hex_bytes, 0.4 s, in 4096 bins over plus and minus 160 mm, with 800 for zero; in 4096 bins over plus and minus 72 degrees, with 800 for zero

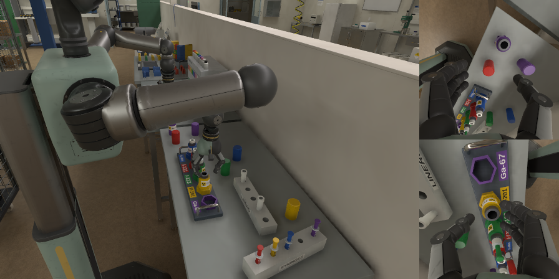R 1 593 803, -8 100 0, -99 -7 -14, 56, tips 0 -37 144, 23 29 146, 0 37 146, -23 28 146. L -204 530 1268, -1 100 -2, 78 3 62, 84, tips 0 56 146, 23 -47 147, 0 -46 147, -23 -48 147. Base. Camera 721, 1 49 87, 100 -2 0

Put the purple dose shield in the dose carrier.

AF85E55F682080380189B80081E8008008008008007CD8018007F38089F49C7A8B81C80274B7D580078280180082680080082480080083A800800800800
